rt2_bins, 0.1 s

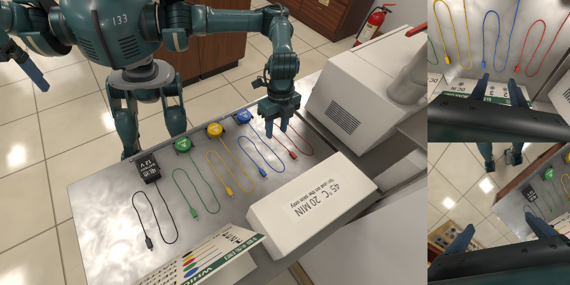R 403 -109 367, 0 0 -100, 0 100 0, 110. L 397 510 146, 21 10 -97, -37 93 1, 42. Base. Camera 785 301 680, -56 2 -83, 6 100 -1

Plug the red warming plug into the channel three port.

0 128 128 128 128 128 128 0 129 142 116 128 127 131 158 128 128 128
